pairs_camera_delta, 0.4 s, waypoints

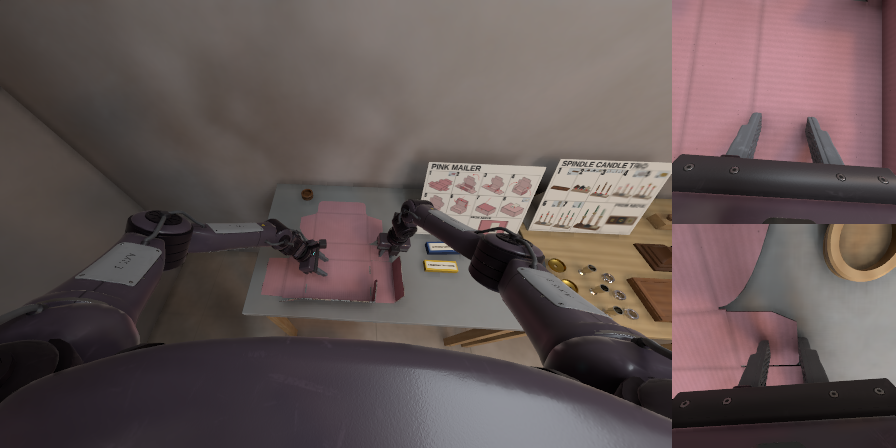R 198 120 894, -10 55 83, 99 11 5, 31. L -44 164 861, 50 50 70, -5 83 -56, 49. Base. Camera 824, 0 -56 -83

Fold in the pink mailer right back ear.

R: position x=-11 y=-13 z=-18 rotation rx=-0.1 ry=-1.0 rz=+0.4 grip=-1 | L: position x=-1 y=+6 z=+7 rotation rx=+0.0 ry=-0.4 rz=+0.3 | base forward=+0 left=+0 turn_left=+0.0
